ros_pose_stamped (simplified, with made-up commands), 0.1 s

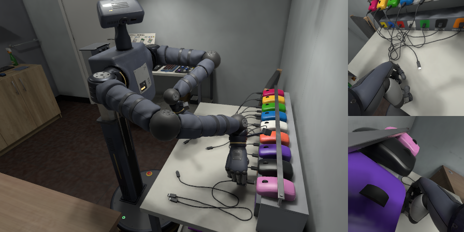R 617 -255 35, 21 -5 -98, -6 -100 4, 0, tips 17 37 106, 19 51 108, 7 44 69, -10 41 62, -21 40 56. L 358 -47 58, 1 -32 -95, -69 -69 22, 10, tips 17 -30 107, 18 -65 108, 6 -44 74, -10 -40 66, -21 -39 59. Base. Camera 599 -840 672, -32 80 -51, 94 33 -8
right_pose: {position: {x: 0.6168, y: -0.2555, z: 0.0347}, orientation: {x: 0.994, y: -0.027, z: 0.104, w: 0.022}}
right_gripper: {position: 0.0000}
right_thumb: {thumb_x: 0.0166, thumb_y: 0.0372, thumb_z: 0.1060}
right_index: {index_x: 0.0191, index_y: 0.0514, index_z: 0.1079}
right_middle: {middle_x: 0.0069, middle_y: 0.0435, middle_z: 0.0694}
right_ring: {ring_x: -0.0096, ring_y: 0.0408, ring_z: 0.0621}
right_little: {little_x: -0.0214, little_y: 0.0401, little_z: 0.0561}
left_pose: {position: {x: 0.3579, y: -0.0465, z: 0.0579}, orientation: {x: 0.917, y: -0.365, z: 0.065, w: 0.146}}
left_gripper: {position: 0.0096}
left_thumb: {thumb_x: 0.0173, thumb_y: -0.0295, thumb_z: 0.1067}
left_index: {index_x: 0.0175, index_y: -0.0645, index_z: 0.1078}
left_middle: {middle_x: 0.0062, middle_y: -0.0436, middle_z: 0.0741}
left_ring: {ring_x: -0.0097, ring_y: -0.0402, ring_z: 0.0659}
left_little: {little_x: -0.0210, little_y: -0.0394, little_z: 0.0592}
base: {forward: 0.0000, left: 0.0000, turn_left: 0.000}

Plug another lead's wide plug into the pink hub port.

right_pose: {position: {x: 0.6126, y: -0.2547, z: 0.0347}, orientation: {x: 0.994, y: -0.027, z: 0.104, w: 0.022}}
right_gripper: {position: 0.0005}
right_thumb: {thumb_x: 0.0185, thumb_y: 0.0407, thumb_z: 0.1047}
right_index: {index_x: 0.0199, index_y: 0.0470, index_z: 0.1053}
right_middle: {middle_x: 0.0068, middle_y: 0.0436, middle_z: 0.0696}
right_ring: {ring_x: -0.0096, ring_y: 0.0408, ring_z: 0.0622}
right_little: {little_x: -0.0212, little_y: 0.0400, little_z: 0.0559}
left_pose: {position: {x: 0.3587, y: -0.0464, z: 0.0575}, orientation: {x: 0.917, y: -0.365, z: 0.065, w: 0.147}}
left_thumb: {thumb_x: 0.0173, thumb_y: -0.0287, thumb_z: 0.1070}
left_index: {index_x: 0.0171, index_y: -0.0647, index_z: 0.1081}
left_middle: {middle_x: 0.0062, middle_y: -0.0435, middle_z: 0.0739}
left_ring: {ring_x: -0.0097, ring_y: -0.0401, ring_z: 0.0658}
left_little: {little_x: -0.0214, little_y: -0.0395, little_z: 0.0587}
base: {forward: 0.0001, left: 0.0000, turn_left: 0.000}
